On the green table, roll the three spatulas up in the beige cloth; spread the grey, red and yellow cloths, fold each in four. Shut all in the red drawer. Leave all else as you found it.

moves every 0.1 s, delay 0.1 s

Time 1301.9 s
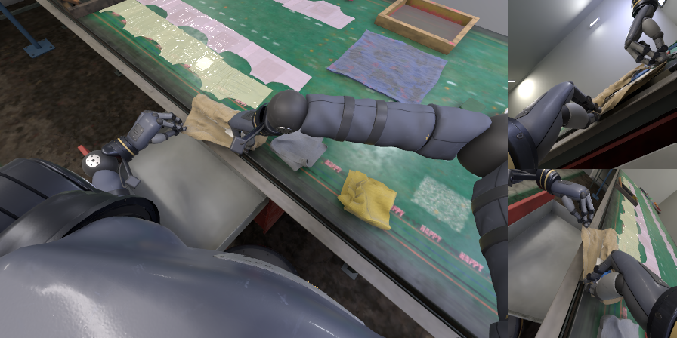C562 R492617333497600497432500573000t514536625i523545624m507549626r490542556l478542551e588562294 L445621353556561556458579456000t515461625i525453625m505452626r490457556l478459551e437631249 E522562

R505490506500502500500r500501499 L503485506494499504500
R506491506i497492496 L504485506494499504500
R506491506500501499500 L504485507494498504500
R505491506500501499500 L504486508494498504500
R505492506501501500500 L504486509494498504500
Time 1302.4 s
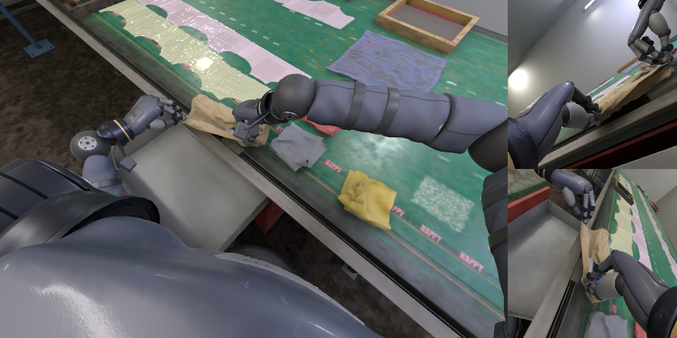C562 R495613336497600497434501575000t514536625i524546624m507549626r490543556l478542551e589560294 L447614356550570550454571447000t515461625i526452625m505452626r490457556l478459551e431630252 E522562

R505493507501501500500e502491500 L505487510493498505500
R505493507500502499500e500491501 L505488510493498505500
R505494507500502499500 L505489510493498504500
R505495507501501499500 L506490510493499504500
R506495507501501499500 L507490511492499505500
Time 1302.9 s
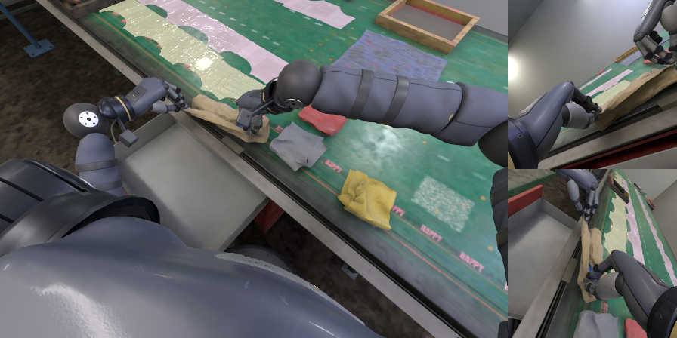C562 R497609340498600498436501577000t514536625i524546624m507549626r490543556l478542551e590556294 L450607361542580542450559436000t515461625i526452625m505452626r490457556l478459551e423629262 E522562

R506495506501502499500 L507490512492499505500
R506495506501502499500 L507491513492498505500
R505496507501502499500 L507492512492498504500
R504498506 L506494510493499503500
R504499504500501499500 L504496508495499503500
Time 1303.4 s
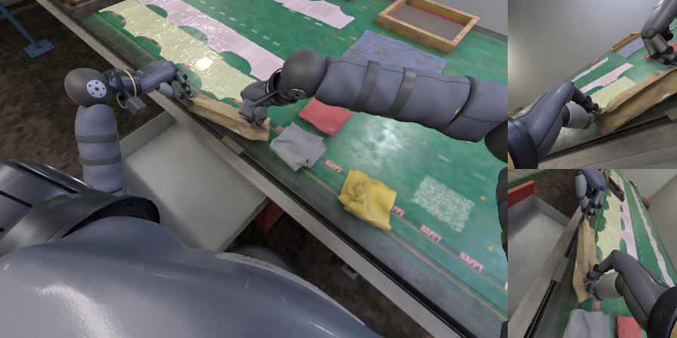C562 R500606344500600500439500579000t514536625i524546624m507549626r490543556l478542551e590554294 L453603367534589529448544427000t515461625i526452625m505452626r490457556l478459551e417625278 E522562

L502498504
L500499501499500500500
R500500499
hold
hold
Le486494496
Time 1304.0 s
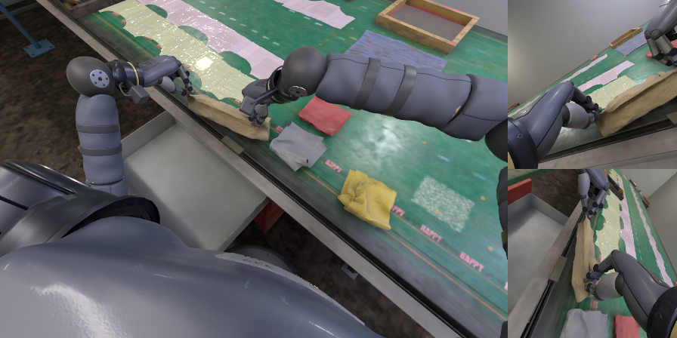C562 R501606345500600500439500580000t514536625i524546624m507549626r490543556l478542551e590554294 L454602369532591526448540425000t515461625i526452625m505452626r490457556l478459551e415623283 E522562

Le472487492
Le468483492
Le468482492
Le477486495
hold
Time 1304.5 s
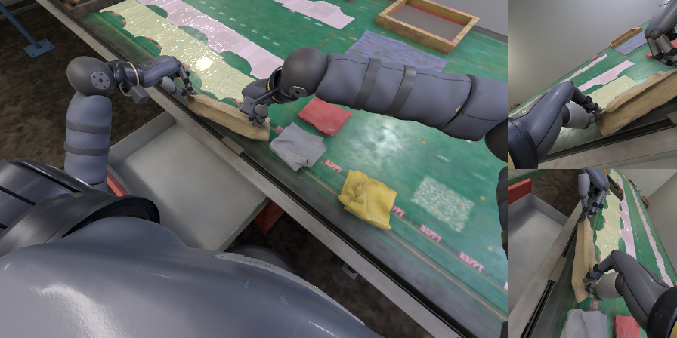C562 R501606345500600500439500580000t514536625i524546624m507549626r490543556l478542551e590554294 L454602369532591526448540425000t515461625i526452625m505452626r490457556l478459551e401615280 E522562

hold
hold
R502500501 L501500502498500502500e511505509
R503500503501501499500 L503500506495500503500e524510521
R505501506 L506500510492500504500e532510531
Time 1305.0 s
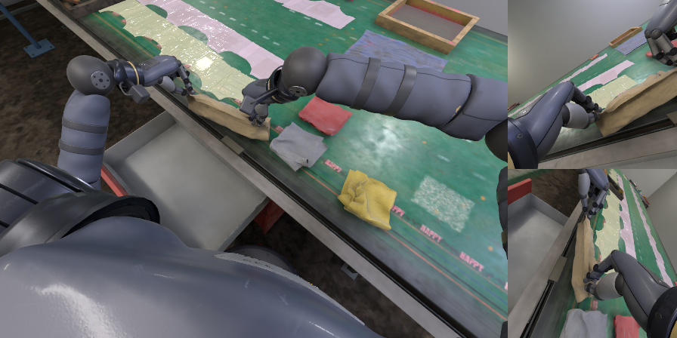C562 R501606345501600500440500580000t514536625i524546624m507549626r490543556l478542551e590554294 L455602369530592524447537424000t515461625i526452625m505452626r490457556l478459551e405617284 E522562

R506502507501501499500 L507501511490500505500e535507536
R507501507 L507502511489500505500e532502535
R506501506501501499500 L507502510490500505500e527498531
R506501506501502499500 L507501510490500505500e523495528
R506502506 L506502510491500505500e520494525
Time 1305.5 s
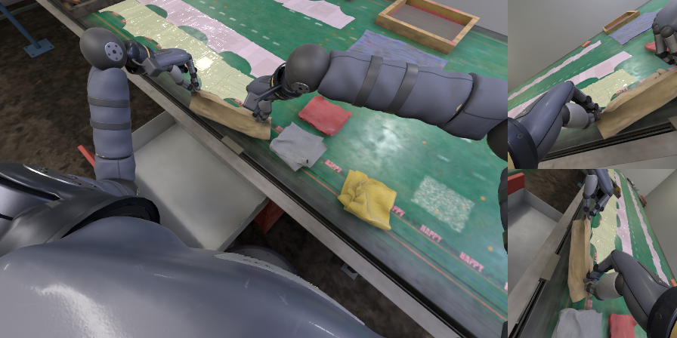C562 R504606349502600502441500581000t514536625i524546624m507549626r490543556l478542551e590554294 L458603374523597508445520419000t515461625i526452625m505452626r490457556l478459551e419618298 E522562

R505503506500501499500 L506503510491500504500e516493521
R505504506500501499500 L506505509491500504500e513493518
R505504505501501499500 L505506509492500504500e511493516
R505505505501501499500 L505507509493500503500e510494514
R504505505500501499500 L505508509493500502500e508494512
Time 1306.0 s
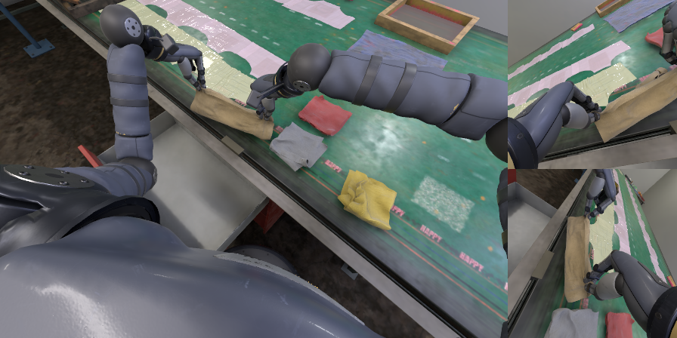C562 R506608352503600503443500582000t514536625i524546624m507549626r490543556l478542551e590555294 L461606379514598489444499417000t515461625i526452625m505452626r490457556l478459551e429614311 E522562

R504506505500501499500 L504509508493500503500e506493510
R504507504 L503509507493501503500
R503507503500501500500 L504509506493501503500
R503507503500502499500 L503509505494501503500
R503508503501501499500 L502510504495502502500
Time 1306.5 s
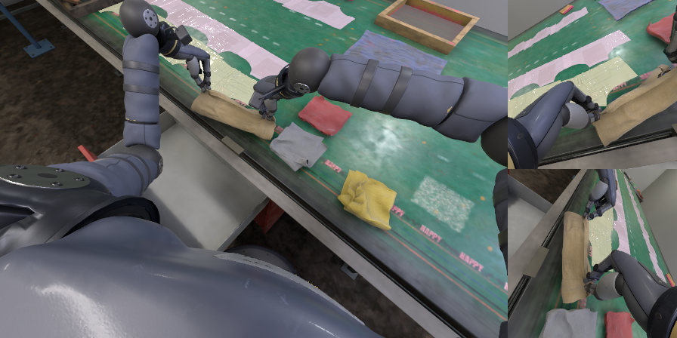C562 R508611355504600503445500583000t514536625i524546624m507549626r490543556l478542551e590556294 L463611382510597477444486419000t515460625i526452625m505452626r490457556l478459551e431611316 E522562

R503508503 L501511504494502502500
R503508503500501499500 L502511503494501503500
R502507502500501499500 L501509502496501503500
R501506501 L501507501498501501500
R501503500 L500504501499501500500
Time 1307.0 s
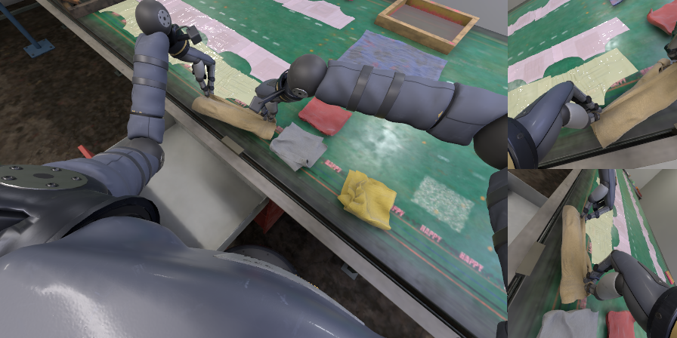C562 R509615357506600503447500585000t514536625i524546624m507549626r490543556l478542551e589558294 L464617384504594466443474422000t515460625i526452625m505452626r490457556l478459551e432609319 E522562

hold
L499500500500500500500
hold
Rm497489493 L500499500t502477491i495510496r499500500
R501501500t502516494i498498499m498495496r500499502l500499501 L501500501t501485494i497504498m500505496r499501502l500501501
R502501501t501503498i500509501m498506498r500498506l501499503 L501500502t500499497i498494500m501494498r500501503l500501503
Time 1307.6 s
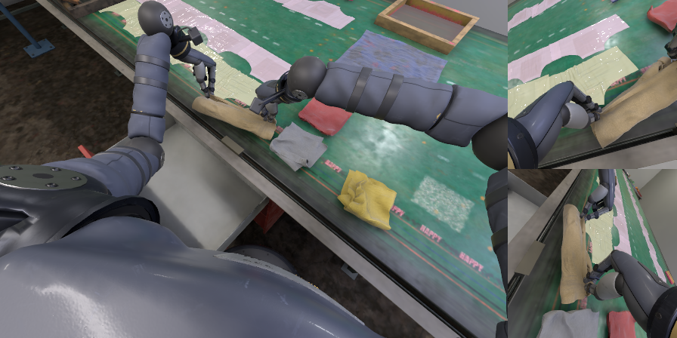C562 R509615357506600503447500585000t515536625i524546624m508549626r490543556l478542551e589558294 L464618384503594465443473423000t515460625i526452625m505452626r490457556l478459551e433609319 E522562

R502501502t500494499i500516501m499514499l501497506 L501500503t500508499i498491500m501485500r500502508l500501505
R502501502501500500500t500490500i501515500m499514499l501498507 L502500503t499511500i499486500m501485500r500501505l501501504
R501501502i499512500r500500502 L502501503i499487500
R501500501i499505500m499503500r500500502 L502501502500499500500t500504501i500493500m500497500r500500502l500500502
Rt500499500i499501500r500500502 L502500501i500499500l500500502
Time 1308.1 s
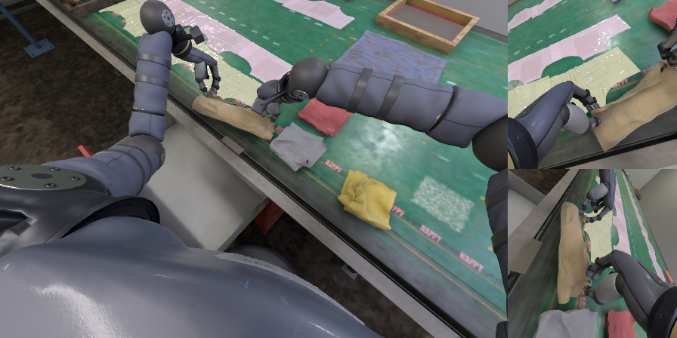C562 R510616358506600504447500585019t515530624i524564625m506564625r490541562l479539558e590559294 L465618385503594465442473423017t515469624i524438625m506436625r490459563l478460556e433608320 E522562

Ri500499500r500500502l500500501 Lm500501500r500500502
Rr500500502 L500500500r500500502l501500501
R500500500 Ll501500501
Lr500501501
R503499504r500499501 L502499504501500500500l500501501
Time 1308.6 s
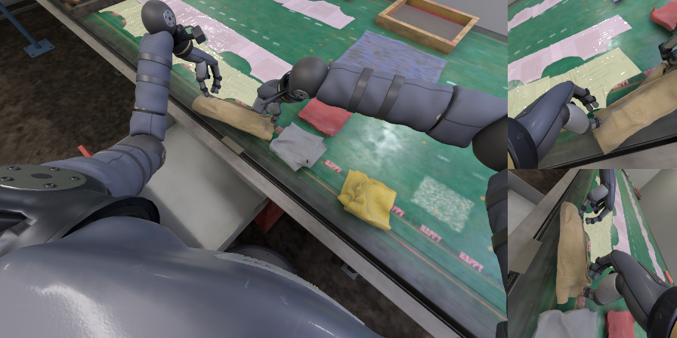C562 R511616358506600504447500585021t515529624i523565625m506565625r490541565l479539560e590559294 L465618386504594465443473422019t515470625i524437625m506437625r490459566l479460559e433608320 E522562

R506497508501499500500 L505498508502500500500
R509494509502498501500 L507495509503500499500
R511492508504497503500 L506492508504500498500
R512489503507495506500e520499489 L503488504505499498500
R514487496509493508500 L501484501506498499500
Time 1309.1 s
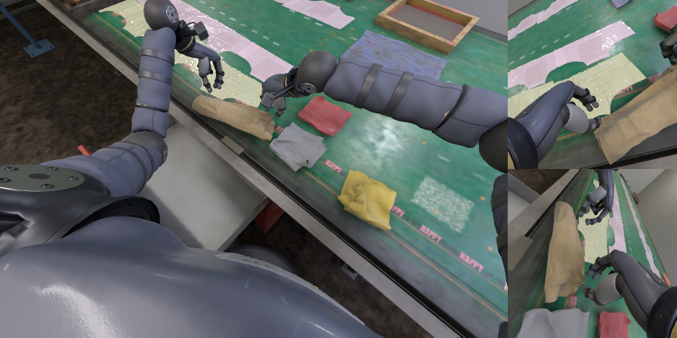C562 R514614362504600508444496583021t515529624i523565625m506565625r490540566l479539560e592559292 L468616390505595469443477421019t515470625i524437625m506437625r490460566l478461560e435607321 E522562

R517487492510492510500 L501482499507498499500
R519489490510492511500 L501482498508499499500
R519491490509493510500 L500484498507499499500
R518494491508494509500 L499486497506499499500e503503497
R518496491507494509500 L499488495506499498500e505505496
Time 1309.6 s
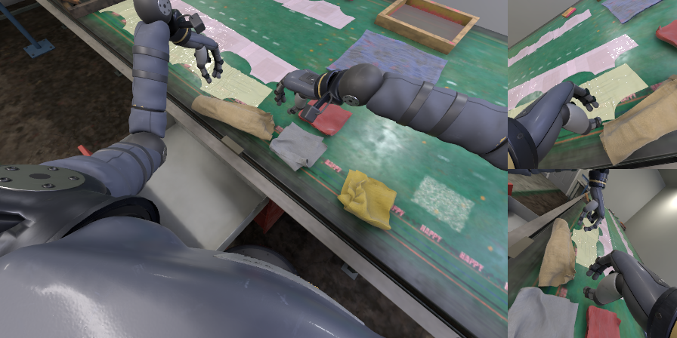C562 R523607358482595526436468570021t515529624i523565625m506565625r490540566l479539560e611562277 L468606390508598483445490417019t515470625i524437625m506437625r490460566l478461560e435608321 E522562

R519497491506494508500 L500489493506499499500e504507494
R520498491505495507500 L500490489506499499500e504507493
R520497491505495507500 L500490486505499499500e504508492
R520498491505496507500 L499491484505500499500e504509491
R520499491504496506500 L499492483505500499500e504509490
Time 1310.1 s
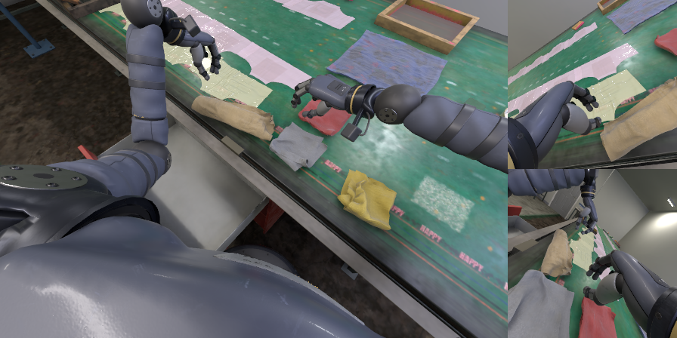C562 R532605354467588533435453560021t515529624i523565625m506565625r490540566l479539560e619561268 L468601386511599494446500416019t515470625i524437625m506437625r490460566l478461560e436611317 E522562

R518500491503497505500 L500494484504499499500e504508491
R515500493502498504500 L500496487503499500500e503506493
R508500496501498502500 L500498493
L499500498
hold
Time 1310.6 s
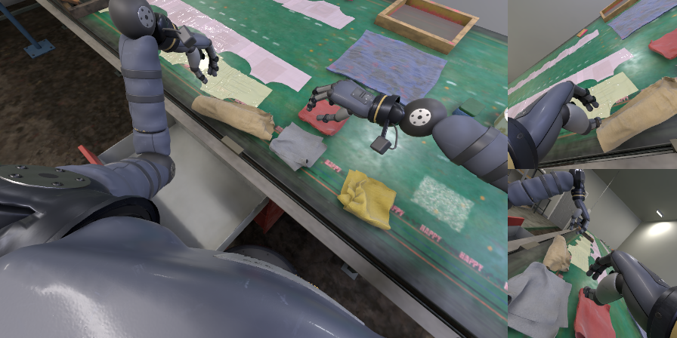C562 R541604350458583536437444554021t515529624i523565625m506565625r490540566l479539560e623571257 L468598379512599501447507415019t515470625i524437625m506437625r490460566l478461559e438615313 E522562

hold
hold
L500499500500501500500
L500499500501502500500
L499499501503503499500e494501498
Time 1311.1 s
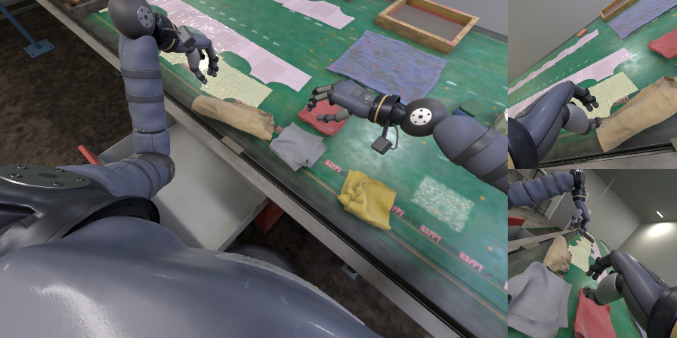C562 R541604350458583536437444554021t515529624i523565625m506565625r490540566l479539560e623571257 L467598379512599501447507416019t515470625i524437625m506437625r490460566l478461559e438615313 E522562

L498498501504504499500
L498497500505505499500e487500496
L498496500507507499500e482499495
L498495499508509499500e479499494
L499493499509510498500e477498494
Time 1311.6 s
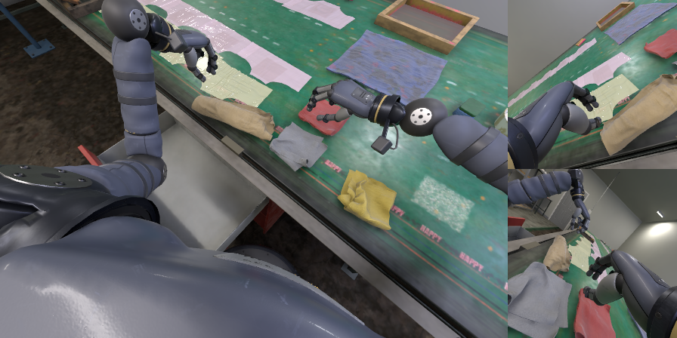C562 R541604350458583536437445554021t515529624i523565625m506565625r490540566l479539560e623571257 L467597379514599508439515422019t515470625i524437625m506437625r490460566l478461559e432615311 E522562

L500491498510512497500e475496493
L500490496510513497500e472495491
L501488493511513496500e470493490
L503485491511514495500e468491489
L504483489511515494500e467488489
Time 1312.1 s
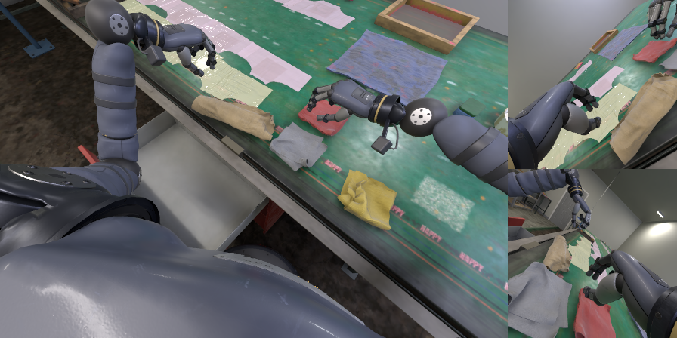C562 R541604350458583536437445554021t515529624i523565625m506565625r490540566l479539560e623571257 L467591378522595523425531442019t515470625i524437625m506437625r490460566l478461560e417612307 E522562

L505481486511515493500e466485488
L507479483511515492500e465483488
L509476481510515491500e465479488
L509474480508514490500e466475489
L510472479507513488500e468472489
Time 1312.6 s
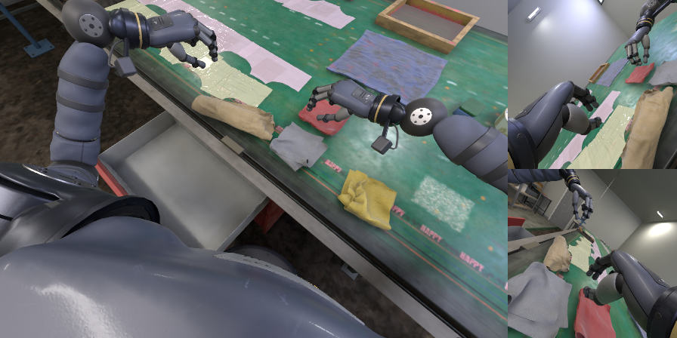C562 R541604350458583536437445554021t515529624i523565625m506565625r490540566l479539560e624571257 L471580370542585533418551474019t515470625i524437625m506437625r490460566l478461560e398603301 E522562

L511470479505512487500e470469490
L512469481503510486500e472466492
L513470483501507486500e474463493
L513471486499505486500e478461495
L513472490497502487500e481458497
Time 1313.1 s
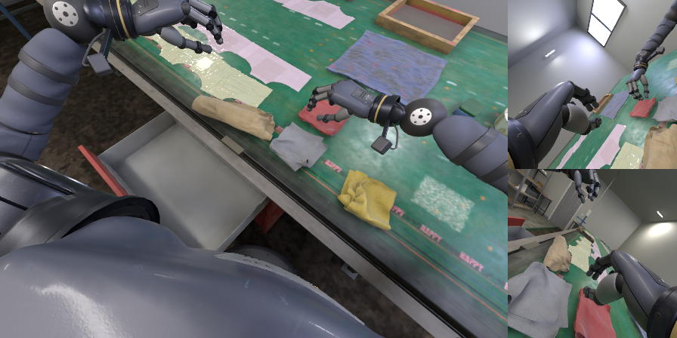C562 R541604350458583536437445554021t515529624i523565625m506565625r490540566l479539560e624571257 L479563359567569529430571494019t515470625i524437625m506437625r490460566l478461560e381584296 E522562

L513475496494499488500e485457500
L514480501492496489500e491459503
L514486507491494491500e494458505
L513494511489491494500e498458507
L513502514487489498500
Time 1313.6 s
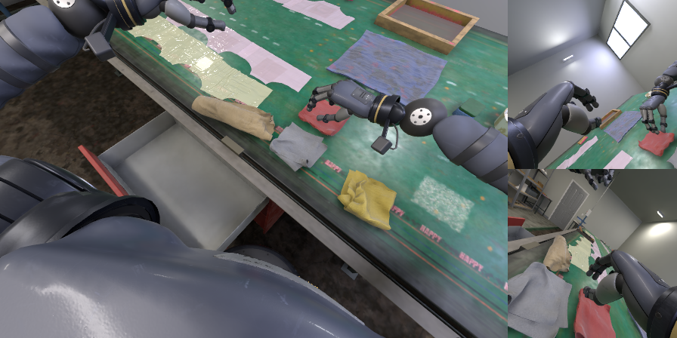C562 R541604350458583536437445554021t515529624i523565625m506565625r490540566l479539560e623571257 L486550358579556525446583483019t515470625i524437625m506437625r490460566l478461560e374560297 E522562

L513510516486488501500
L511518517486486503500
L509526516486485506500e510467513
L505529514487486509500e512469513
L502534511487486512500e514472514
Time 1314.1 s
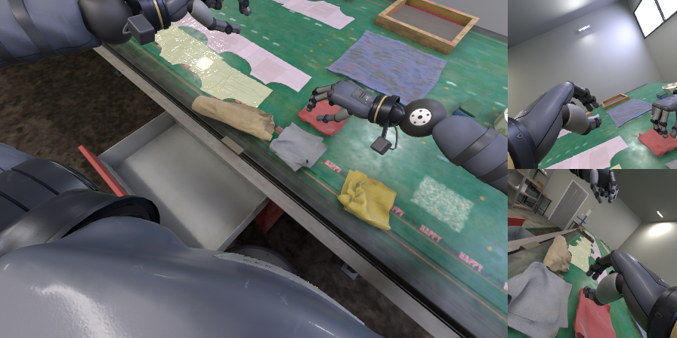C562 R541604350458583536437445554021t515529624i523565625m506565625r490540566l479539560e623571257 L492558367570566528452572450019t515470625i524437625m506437625r490460566l478461560e377539303 E522562

L499535508487487513500e516474514
L496536505488488514500e516477513
L493534503489490515500e517481513
L492532499489491515500e515484512
L491530497490492514500e514486511
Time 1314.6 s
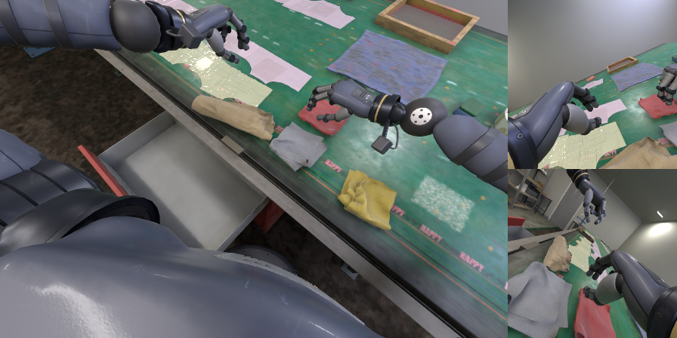C562 R541604350458583536437445554021t515529624i523565625m506565625r490540566l479539560e623571257 L490578371544587523452545425019t515470625i524437625m506437625r490460566l478461560e386525311 E522562

L491527495491494513500e512488509
L491523494492495513500e513490509
L491519493493496512500e510492507
L492516492493497510500e509493506
L494513493494498508500e508494505
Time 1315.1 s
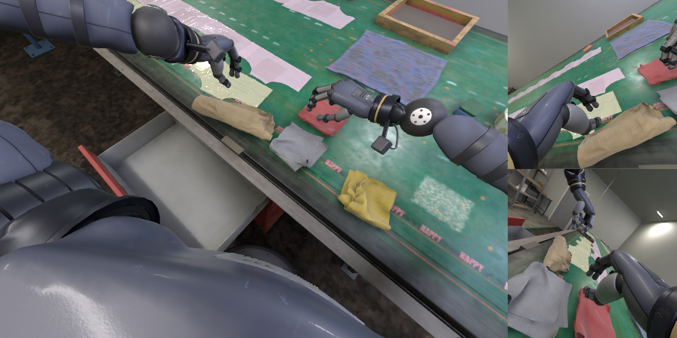C562 R541604350458583536437445554021t515529624i523565625m506565625r490540566l479539560e623571257 L484593367519598511453519414019t515470625i524437625m506437625r490460566l478461560e393520316 E522562

L495510494496499506500e506496504
L496507496497499504500e505498503
L498504497498499503500e503498502
L499501499
hold
